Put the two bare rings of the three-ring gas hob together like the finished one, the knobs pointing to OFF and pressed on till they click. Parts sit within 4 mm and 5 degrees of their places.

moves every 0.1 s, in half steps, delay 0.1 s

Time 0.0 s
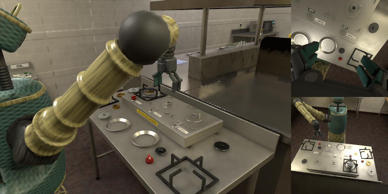C523 R524587480499600500565500424112e500514363

hold
R498496501
R498488501e500488500
R500474500e500474500
R500462500e500462500
R498456501e500458500
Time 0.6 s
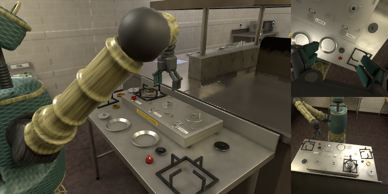C523 R524584480499600500565500424112e500511363

R498446501e497454499
R498448501e497454499
R498454501e498456501
R500458500e500458500
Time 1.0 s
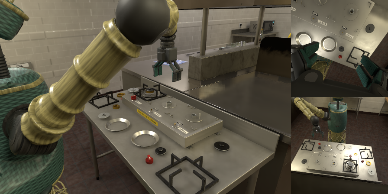C523 R524573480499600500565500424112e499502363

R500458500e500458500
R500458500e500458500
R498460501e500460500
R498460501e500460500
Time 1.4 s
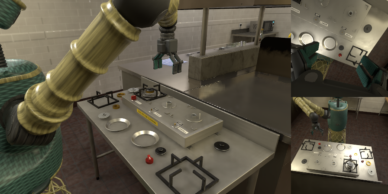C523 R524564480499600500565500424112e499492363

R498462501e502460499
R500458500e500458500
R500458500e500458500
R498458501e500458500
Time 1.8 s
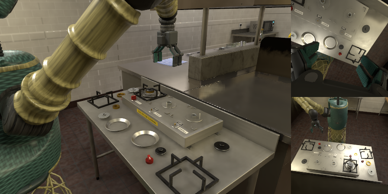C523 R524556480499600500565500424112e499484363

R498458501e500458500
R498458501e500458500
R500460500e502460499
R500468500e504462500
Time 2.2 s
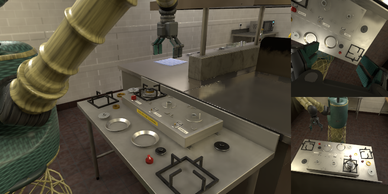C523 R524547480499600500565500424112e499475363

R498480501e503472501
R498490501e501486502
hold
hold
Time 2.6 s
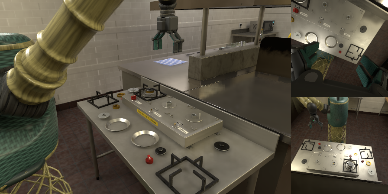C523 R524542480499600500565500424112e500469363

hold
B498500503
B492500514
B484500529
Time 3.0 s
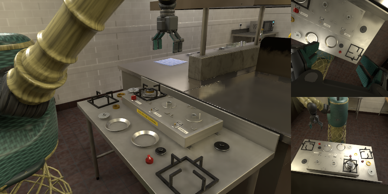C523 R523542480499600500566501425112e500469363

R495498503 B476499544
R493496504 B469498556
R493498504 B463498564
B460498569
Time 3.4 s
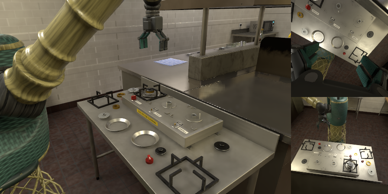C523 R505542496499600500576501435112e498469374

B458497572
R500498500 B459497572
B462498566
B466498558
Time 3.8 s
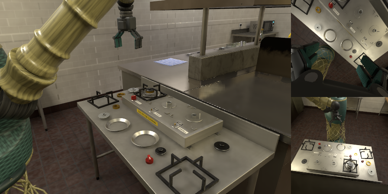C523 R473542513499600500588500452112e493469393

B472499548
B480499534
R502500499 B488500519
R504502500 B498500508
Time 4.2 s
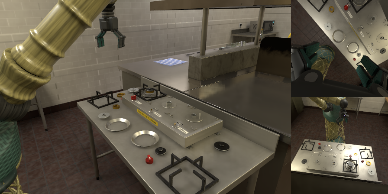C523 R452542519500600500593500464112e486468404

B508500506
B518500511
B527500518
B536500524
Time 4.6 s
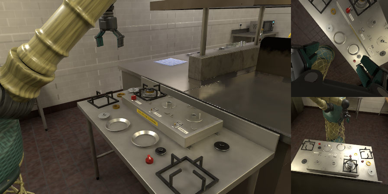C523 R451542525499600500594501466112e487469410

B544501529
B551501534
B557502537
R496500505 B562502540
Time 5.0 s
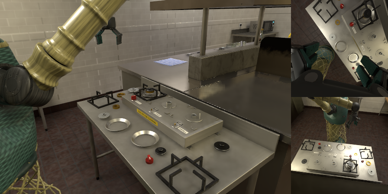C523 R444542554499600500597501475112e490469439

B566502541
B568502542
B568503544
B566503543
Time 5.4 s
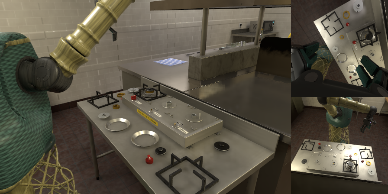C523 R431542594499600499599500487112e491469485

B563502539
B559502536
B554502535
B547502531
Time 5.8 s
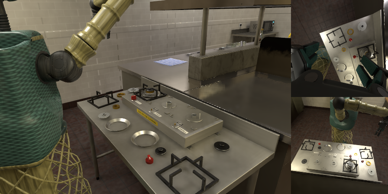C523 R413542629500600499600500499112e486469529

R499500498 B540501524
B531501518
B521501513
R501496493 B511500507
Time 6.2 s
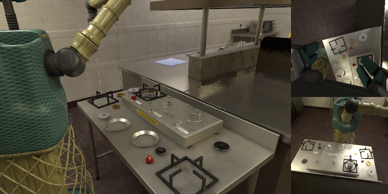C523 R401542650500600499600500506112e480469557

B504500499
B501500491
B500500480
B500500469
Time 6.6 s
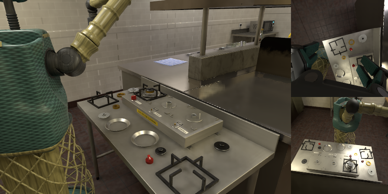C523 R403542650500600499600500505112e480469560

R504500500 B500500460
B500500451
B500500442
R501498497 B500500435
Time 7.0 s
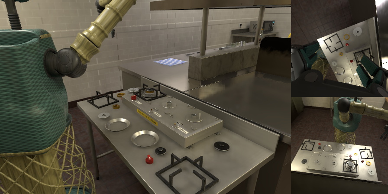C523 R425542642500600499600500492112e488469545

B501500429
B501500424
R499500498 B501500421
B501500419
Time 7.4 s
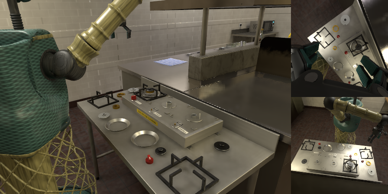C523 R458542622499600499596501471112e498469514

B501500418
B501500420
B501500423
B500500426
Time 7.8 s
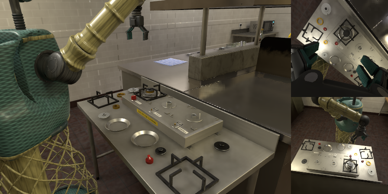C523 R488542592499600500586501449112e502469478

B500500431
B501500438
B501500446
R498500505 B500500454
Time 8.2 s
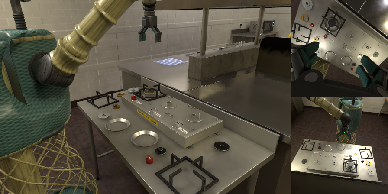C523 R507542562499600500574501433112e498469446

B500500464
R496498502 B501500474
R497500504 B501500484
R499500507
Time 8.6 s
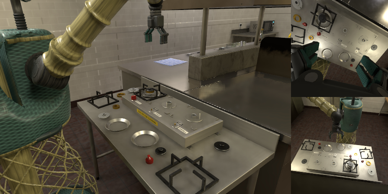C523 R514542546499600500567501426112e493469430

R498500505
hold
hold
hold
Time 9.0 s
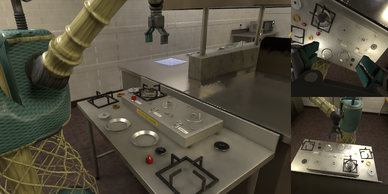C523 R514542546499600500567500425112e492469429

hold
R494516494499500498496
R487536484496502497486
R477562471494504494500
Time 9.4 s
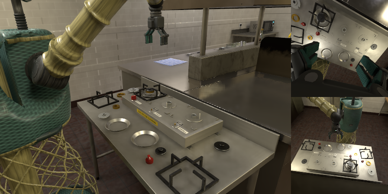C523 R514544545500600499567500425107e492469429

R473582463491504491487e500504488
R469596456488506491500e503504496
R467604452484508488486e499496510
R464608451483510486500e497488527
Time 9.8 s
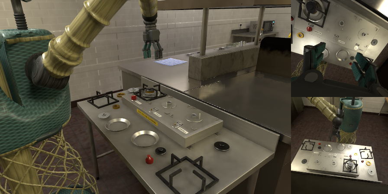C523 R508563537506599492563490423083e492469427

R462608452481510486487e497486540
R464606451481510486500e498484558
R464608451478510485487e499486573
R464606451478512485500e504490587
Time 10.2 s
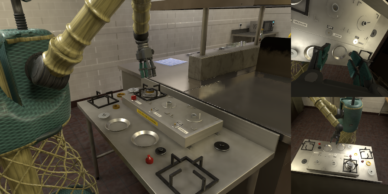C523 R500586526516596477555472421060e492466435

R464606451479512487487e508500598
R464606451480510488500e511510608
R464608451480510488488e517524614
R464608451483508489500e522538615
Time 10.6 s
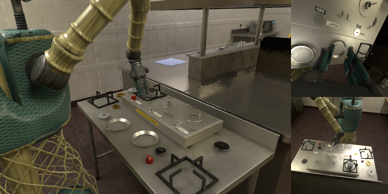C523 R492610515522589461545455423035e493466457

R466606455484508491491e526550614
R472594461487506493500e524556598
R476580470493504495500e521554575
R484556479496502497500
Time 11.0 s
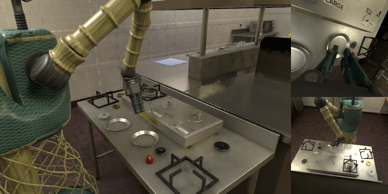C523 R486631506526582450538443427019e498477481

R491534487
R495514496
hold
hold
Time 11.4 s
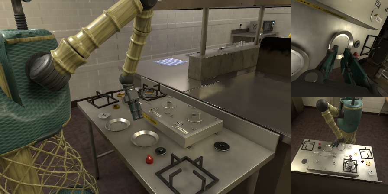C523 R484638503526582449537442427019e500483489

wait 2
R500520500
R499542498e518536524
R499564498e526558536
R502576499e527566540
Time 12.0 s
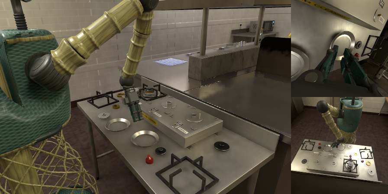C523 R484642503526582449537442427019e502486491

R503572494
R505558488
R507538487
R503520489
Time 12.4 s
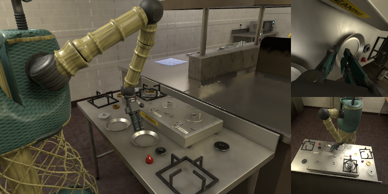C523 R485657502526581448537442427019e507499499

R501508493
R500504496
R500504496500500500481
hold
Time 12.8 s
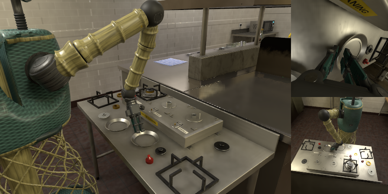C523 R485659501526582449537443427019e507501499

hold
hold
hold
hold
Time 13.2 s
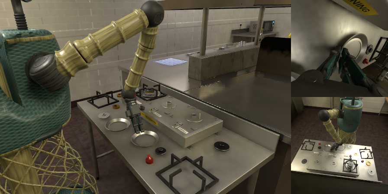C523 R486660500526581448537442427007e507502500

hold
hold
R500480500497500499500e498486492
R502456499491500496500e486468496
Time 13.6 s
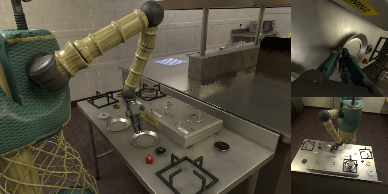C523 R486659500526581448537441428006e507502500

R504426500484500493500e467446507
R511404503478500489500e454430512
R530390513484500491500e457418480
R551394522e467420445
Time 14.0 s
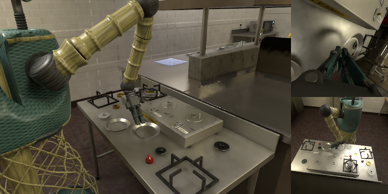C523 R488643500531573439534432435006e501491500

R580416529e481440437
R600442536e493468454
R612466546e505494472
R617484550e513514491
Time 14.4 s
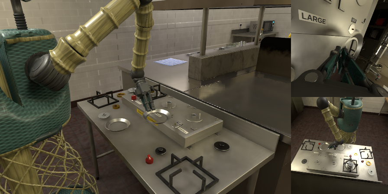C523 R506627507531572438533431436005e497478488

R619496546499500498500e519526501
R621498545e520530507
R619500546e520534512
R612502546e519536514
